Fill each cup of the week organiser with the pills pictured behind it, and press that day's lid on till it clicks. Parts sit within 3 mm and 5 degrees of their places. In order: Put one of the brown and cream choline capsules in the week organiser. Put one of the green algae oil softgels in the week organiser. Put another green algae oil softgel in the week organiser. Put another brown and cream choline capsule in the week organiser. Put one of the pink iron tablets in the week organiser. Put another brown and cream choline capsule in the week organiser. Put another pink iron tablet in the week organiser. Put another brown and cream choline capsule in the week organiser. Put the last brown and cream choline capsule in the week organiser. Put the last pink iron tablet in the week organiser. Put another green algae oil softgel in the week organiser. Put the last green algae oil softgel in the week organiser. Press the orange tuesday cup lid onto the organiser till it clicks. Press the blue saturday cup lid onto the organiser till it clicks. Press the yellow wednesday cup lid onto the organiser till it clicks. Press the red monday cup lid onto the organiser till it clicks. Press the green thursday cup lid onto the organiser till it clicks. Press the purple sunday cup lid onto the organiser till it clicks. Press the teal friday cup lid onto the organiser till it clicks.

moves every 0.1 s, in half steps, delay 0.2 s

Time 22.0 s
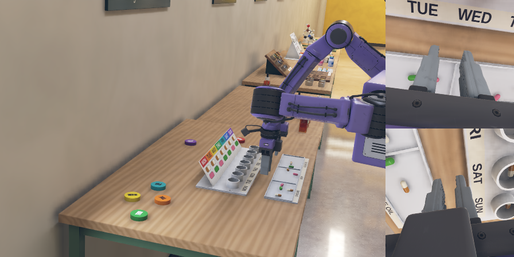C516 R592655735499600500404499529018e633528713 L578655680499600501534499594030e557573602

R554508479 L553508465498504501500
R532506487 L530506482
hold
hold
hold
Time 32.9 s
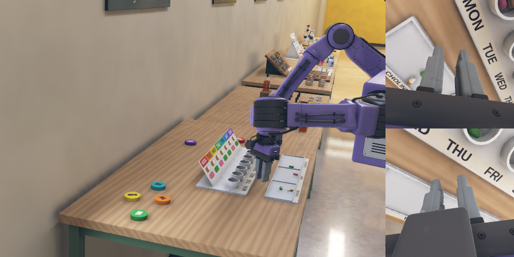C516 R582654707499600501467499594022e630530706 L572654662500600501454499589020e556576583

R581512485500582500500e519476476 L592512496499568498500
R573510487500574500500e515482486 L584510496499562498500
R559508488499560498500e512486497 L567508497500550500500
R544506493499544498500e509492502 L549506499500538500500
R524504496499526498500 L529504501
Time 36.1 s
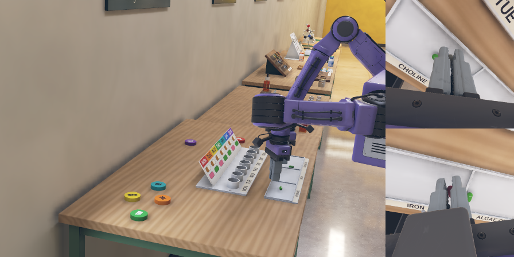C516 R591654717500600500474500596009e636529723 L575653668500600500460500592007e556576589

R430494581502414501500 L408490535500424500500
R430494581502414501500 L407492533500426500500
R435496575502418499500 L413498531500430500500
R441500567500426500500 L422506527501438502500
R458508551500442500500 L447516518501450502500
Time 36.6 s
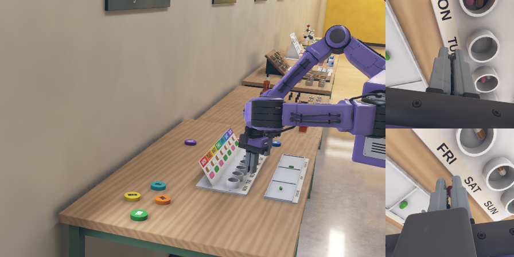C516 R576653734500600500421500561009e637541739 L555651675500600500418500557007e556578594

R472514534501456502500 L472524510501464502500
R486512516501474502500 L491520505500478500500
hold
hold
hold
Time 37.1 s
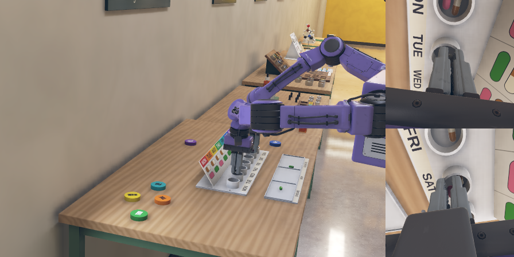C516 R569655743500600500404500529009e636550744 L547655678500600500404500529007e556581597

R499500498500500500509 L500500500501500502516
hold
hold
hold
R502498499 L502498499
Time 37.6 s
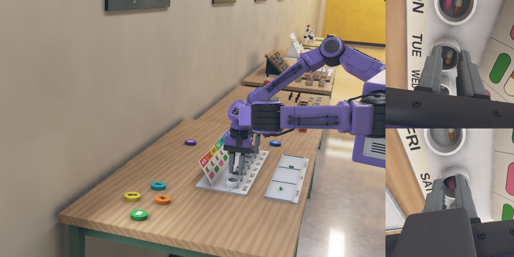C516 R569655743500600500404500528018e636550744 L547655678500600500404500528023e556581597

R507488496 L508488498500502500500
R516478491500500500512 L517478493
R539478475e526464505 L544480486500506500500
R564490460 L573490478500508500500
R586502448 L598504472499512498500
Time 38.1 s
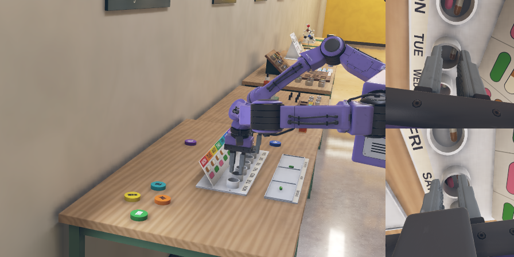C516 R570653742500600500404500528030e638546744 L548653678499600500404499529023e556580595

R597510443 L608510469499512498500
R600516440 L611516466499512498500
R599518438 L611518466500512500500
R594518442 L603518468500512500500
R586514448e507466473 L594514473500512500500
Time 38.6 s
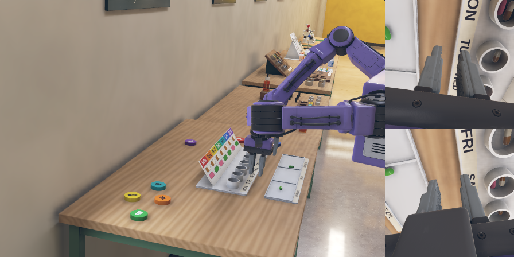C516 R588654731500600500404499528030e644536742 L569654672500600500407500537023e556581591

R568512459e504474476 L575512478
R550508470e501482481 L556510485499506498500
R528506482e499490488 L533506491499504498500
Re501496496
hold
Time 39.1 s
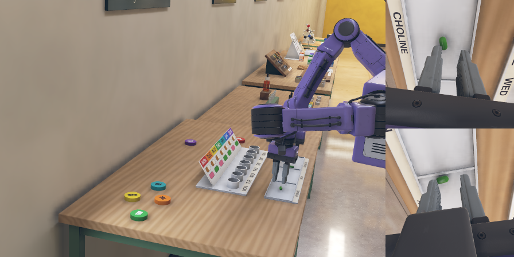C516 R604657721500600500404500528030e645530737 L586657667500600500410499543023e556583591

hold
hold
R503508512500502500500 L495506491
R506516521 L489516482500502500500
R506524521 L489526482
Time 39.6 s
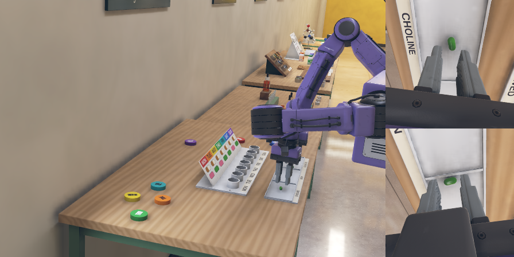C516 R605657721500600500404500528030e645530737 L587657666500600500410500544023e556583590

R503528512 L495528489
R501522504 L499522496
R500512500500500500488 L500512500500500500486
hold
L500500500
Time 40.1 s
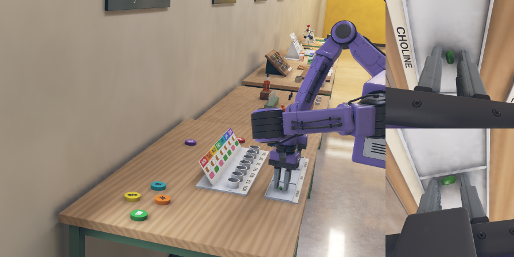C516 R605662724500600500404500529019e643533738 L585662664500600500410500544012e556585588

R500500500500500500497 L500500500500500500497
hold
R500500500500500500496 L500500500
R500498500500502500508 L500498500
R500486500500508500500 L500486500
R496474501500520500500 L494472502500498500500
R476466502500546500500 L476462511500496500500
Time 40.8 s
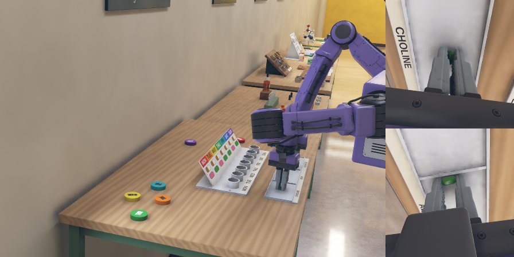C516 R605662723500600500404500530019e643533738 L585662664500600500410500545009e556585588

R453464502500570500500 L455462518500492500500
R427470505500590500500 L433466528500490500500
R413478507500600500500 L419474532500490500500
R406488506500604500500e457516464 L412480536500490500500
R405490507501606502500e455522462 L410484536500490500500
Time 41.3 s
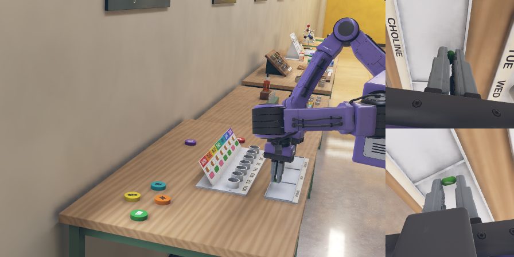C516 R597655724500600500426500567019e641530733 L578654668500600500409500540009e556581589

R406492506501606502500 L411486538500488500500
R407494508501606502500 L410490536501488502500
R413496507501600502500 L416496533501490502500
R421500505500590500500 L425504530501492502500
R441506503501572502500 L450514522500492500500
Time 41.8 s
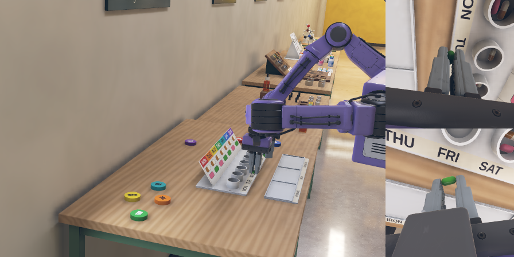C516 R577653726500600500494500600019e631536724 L558651675500600500406500533009e556579594

R461512502499552502500 L472522512
R482510503501530502500 L491520505
hold
R500502500500504500500
R500500500
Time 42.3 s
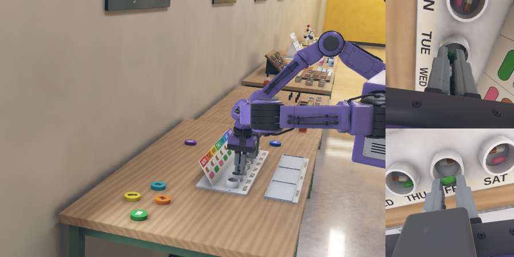C516 R567655727500600500537500593019e626541719 L550655679500600500404501529009e556581597

hold
hold
R500500500500500500510 L500500500500500500509
R502500499500500500509
hold
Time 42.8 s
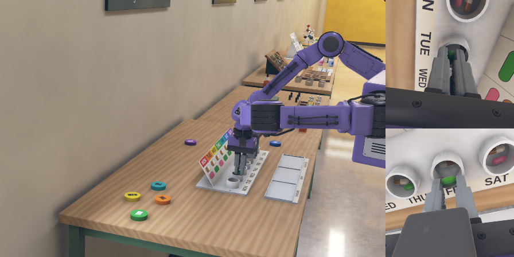C516 R567655727500600500538500592021e626541720 L550655679500600500404500529018e556581597

hold
R503492503500496500500 L498496494
R507480511500488500500 L494490485500502500500
R520474528500468500540 L486488464500506500540
R539480552500444500540 L478490442500512500540
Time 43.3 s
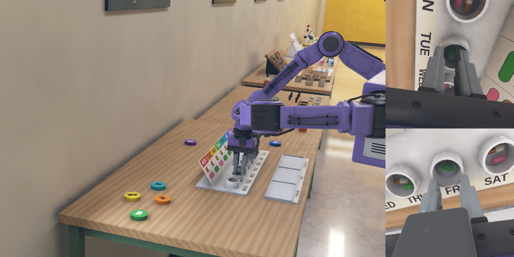C516 R567654727500600500536500593028e627540720 L549654678500600500404500529018e556581596

R555488574500420500540 L469496421500514500534
R567498588500406500500 L464500410500516500500
R571502595500398500500 L460500405500516500500
R574506598502396499500 L459500401500518500500
R576508598502396499500 L459502401500518500500
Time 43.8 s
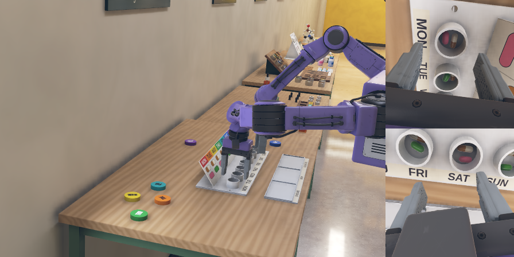C516 R578651742499600500482500598070e637537735 L543653662500600500408500538070e556579582

R574508598502396499500 L459504399500518500500
R574506598500396500500e590528590 L459502401498516501500
R574506600499394498500e597536584 L459502401498516501500
R574506600502394499500e599540575 L459502401498516501500
R574508600502396499500 L459502401500518500500
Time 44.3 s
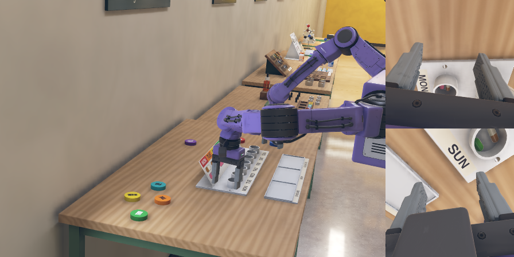C516 R594652763499600499418500558070e655541754 L534654641500600500413500550070e560577564

R571506595502400499500 L462502403500516500500
R567506588502406499500 L464502410500516500500
R557506574502420499500 L469502423498512501500
R543504559500438500500 L476502442498510501500
R527502540500458500500 L483502461
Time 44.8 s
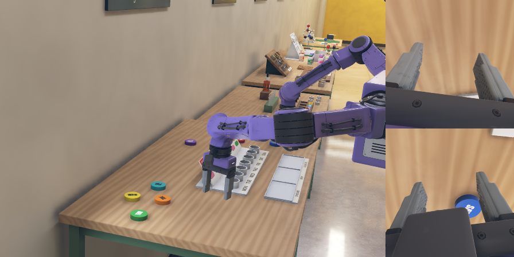C516 R608654783500600500401500490070e674550765 L526654622500600501420499560070e567576552

R514502521 L490500480500504500500
hold
hold
hold
hold
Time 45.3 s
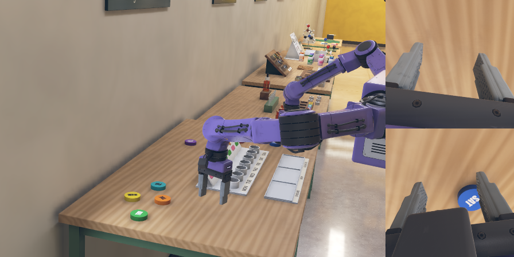C516 R612654788500600500404500471070e679552767 L524654616500600500422500562070e568576549

B504500501
B514500503
R498500501 B529500507
B543501511
B554501515
B560501515
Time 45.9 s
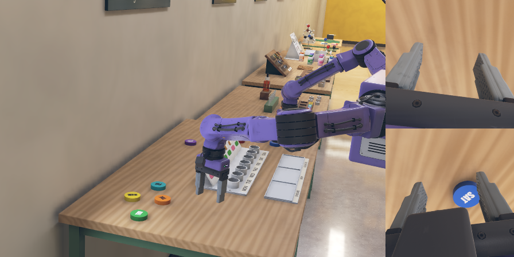C516 R605654791499600500404499471070e668552772 L518653619499600501421499562070e560576553

B561501514
B557501514
B549501512
B538501508
B524501505
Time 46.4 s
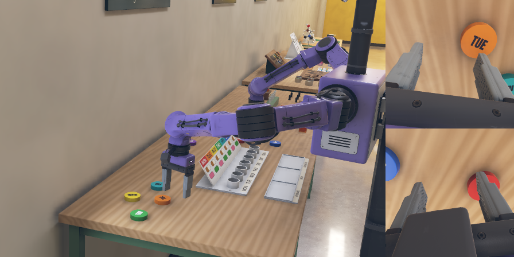C516 R569655801500600500406500466070e634552785 L491655625500600500418500558070e538576561

hold
hold
hold
hold
hold
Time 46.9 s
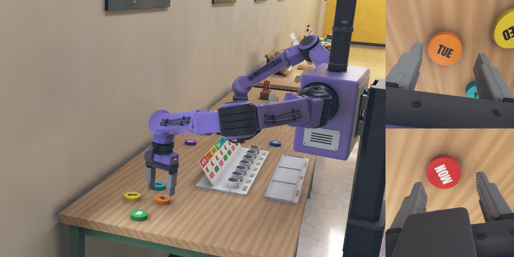C516 R559654803500600500406500465070e627552788 L484654626500600500417500556070e534576562

hold
hold
hold
hold
hold
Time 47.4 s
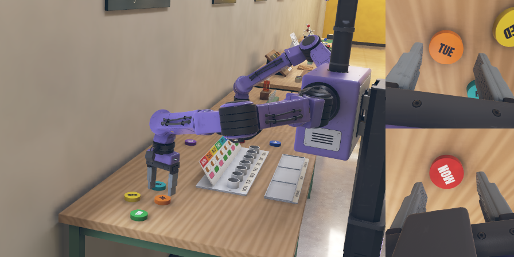C516 R559654804500600500406500465070e627552788 L484654627500600500417500556070e533576562

hold
L502518500 B500500500
L506534499
L508546499
L504546499
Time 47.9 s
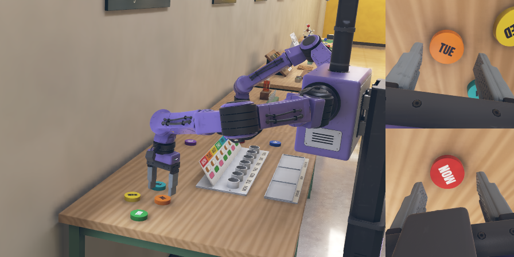C516 R560654804500600500406500465070e628552788 L484656627500600500417500556070e533576563

L502532500
L500516500500500500467
hold
hold
hold
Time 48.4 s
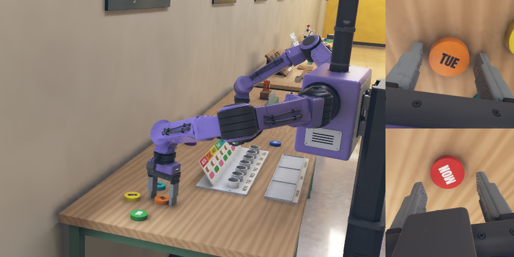C516 R560654803500600500406500465070e628552788 L485663626500600500417500556051e532578564

R502500500500502500500 L500496500
R508500499500512500500 L500478500500504500500
R518500499500526498500 L505456503500508500500
R530500496500546498500 L524432520500518500500
R542500496500562500500 L551420541500528500500
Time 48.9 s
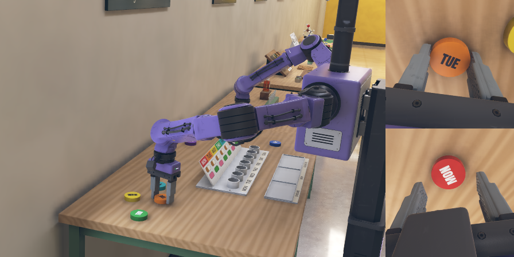C516 R561654803500600500404500470070e628551787 L485660627500600500419500558050e533577563

R550500495500574500500 L577422565500536498500
R556500495500582500500 L597432581500540498500
R556500495500586500500e526468489 L609442589500540498500
R556500493500588500500e524466487 L611446593500542498500
R556500493500586498500e517464484 L613448592500542500500
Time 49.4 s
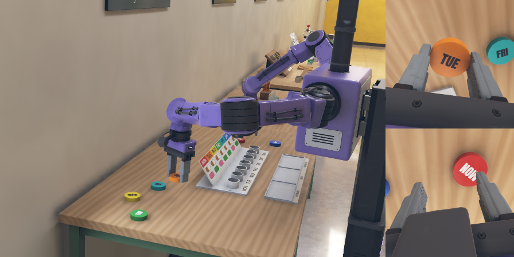C516 R571654802500600500403500523070e633545786 L501644640500600500435500576050e532572564

R558500493500586498500e511460482 L614448594500542500500
R558500493500586498500e506460478 L614450594500542500500
R556500493500588500500 L612450595500542498500
R556500495500588500500 L612450595502542498500
R556500495500588500500 L611454593502542498500e467478602
